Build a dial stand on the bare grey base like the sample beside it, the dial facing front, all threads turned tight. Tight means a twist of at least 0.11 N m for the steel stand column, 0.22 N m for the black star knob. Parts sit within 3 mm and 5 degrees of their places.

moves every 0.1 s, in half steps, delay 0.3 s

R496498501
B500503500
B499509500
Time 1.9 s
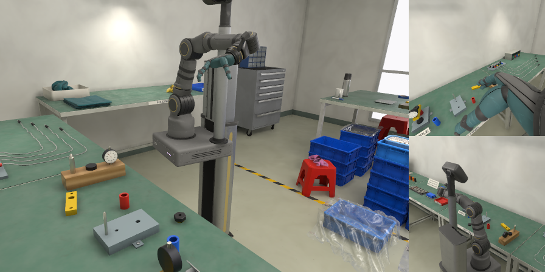C519 R510529488489560420402506518081t513490603i518589604m503590605e487510577

R498500500 B498519501
B496529501
B495539501
B494548501
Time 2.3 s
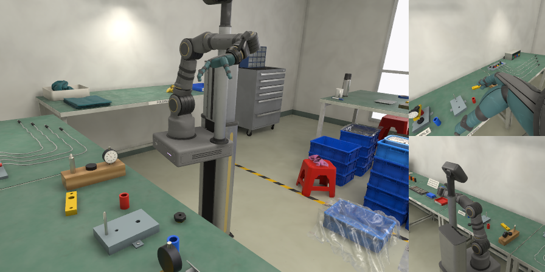C519 R511528486489560420402506518081t513490603i518589604m503590605e488510576

B493556502
B492562502
B492567502
B492571502
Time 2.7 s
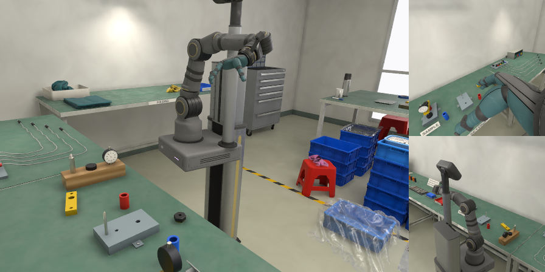C519 R522529474489560420402506518081t513490603i518589604m503590605e497510565

B491574502
B491575502
B491575502
B491573502
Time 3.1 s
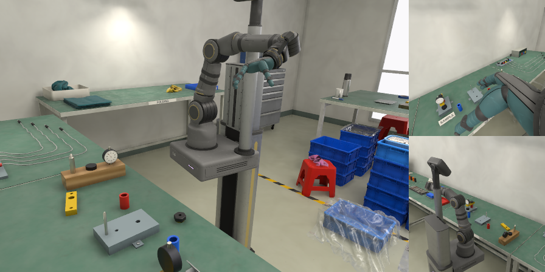C519 R540529452490560420402506517081t513490603i518589604m503590605e513510545

B491570502
B492565501
B493559501
B494552501
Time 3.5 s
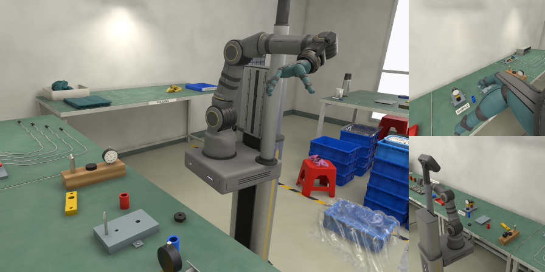C519 R559529429490560420402506517081t513490603i518589604m503590605e532510521

B494545502
B495536501
B497526501
B498515500
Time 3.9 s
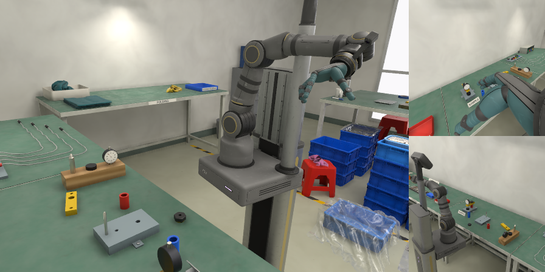C519 R574529412490560420402506517081t513490603i518589604m503590605e547510503

hold
hold
hold
hold
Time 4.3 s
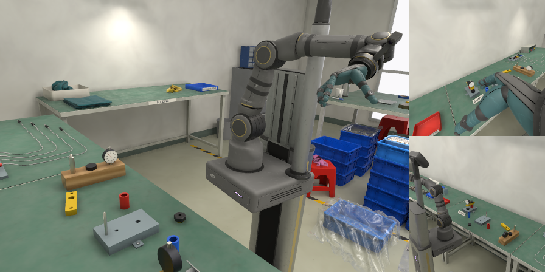C519 R580529404490560420402506516081t513490603i518589604m503590605e555510494

hold
hold
hold
hold
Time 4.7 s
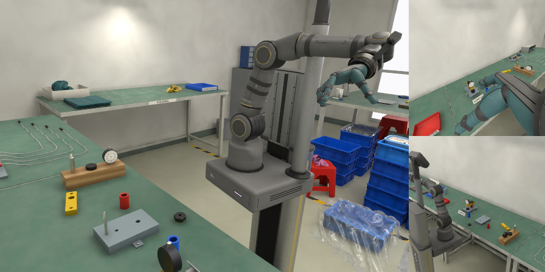C519 R580529405490560420402506516081t513490603i518589604m503590605e555510494

Ri499500500m500492500
Ri497500500m500471494
Ri496500500m501454476
Ri496500500m502459464
Rm503478468
hold
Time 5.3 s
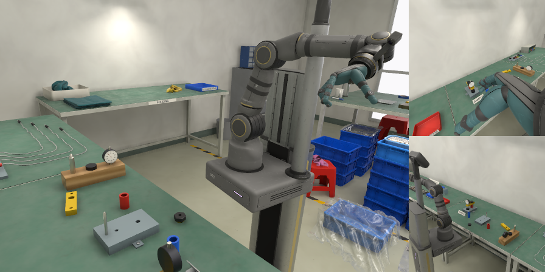C519 R580529405490560420402506516077t513490603i516589604m503569602e555510494

Rm500498494
Rm500499495
R489502505t500503501i500492501
R468510514502502498500t500509501i500486501
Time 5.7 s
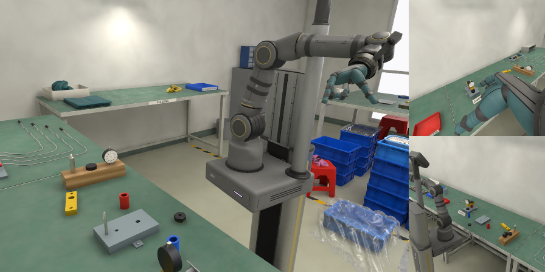C519 R580529405490560420402506516061t513490603i513589604m505537567e555510494

R438518524504506499500t500511501i500492501
R408528539508510497500t500511500i500494500
R387534546510512497500t500507501i500492501m500500499
R374540553510512497500t500499500i500499500m499500500
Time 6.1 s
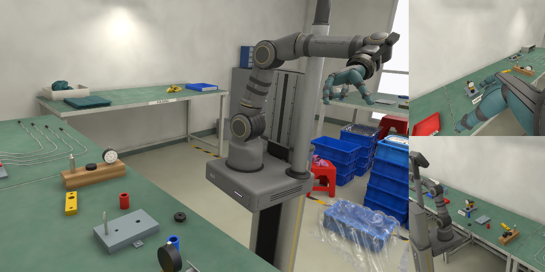C519 R579530405490560421402506517050t513495605i513578605m505536563e554510494

R370542556512514498500t500504500i500497500m499500500
R368542558512514498500t501518499i501485499m500500498
R368542558512514498500t500498500i500501500m501500499
R368544558512514498500t500498500i500503500m501500501
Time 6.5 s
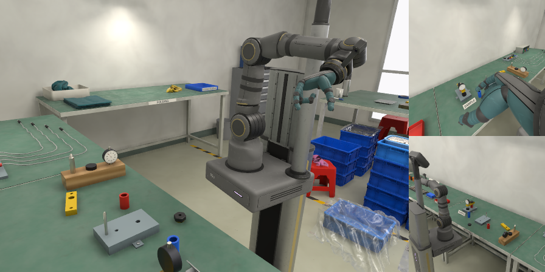C519 R562535412487564424403506522041t513502605i513573606m505536562e545508503

R368544558512514498500t499493500i499509500e443518567
R368544558512514498500m500500501e448522564
R368544556512514498500e452526562
R368544556512514498500
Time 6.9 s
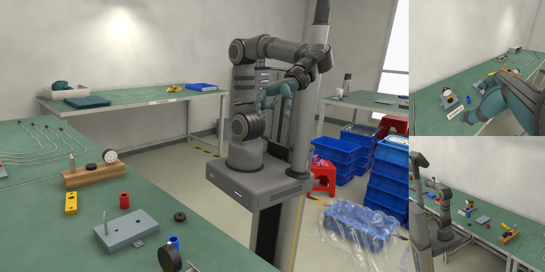C519 R541542421482568429405506530036t513506605i513571606m506536562e536509514

R368544556512514498500
R368544556510514497500
R368544556510514497500
R368544558510514497500e485528551
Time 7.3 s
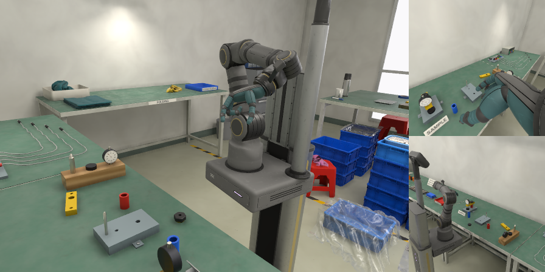C519 R521549430478573435407505537039t512504605i512574606m505536562e528513524

R370544558512514498500e490526545
R371546560512514498500e495524540
R373550562512514498500e502520534
R377550565511512495500e506518531
